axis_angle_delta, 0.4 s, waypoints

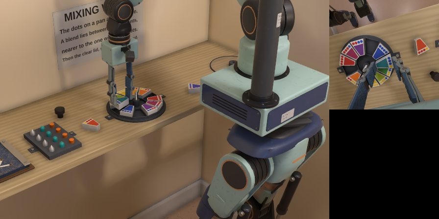R 399 203 66, 1 0 -100, 1 100 0, 46. Base. Camera -773 1053 861, 65 -57 -51, -66 -75 1

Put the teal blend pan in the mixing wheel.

position: 0.3 0.0 -0.8; rotation: 0.18 0.04 -0.98 0.7; gripper: 4.1
base: 0.0 0.0 0.0
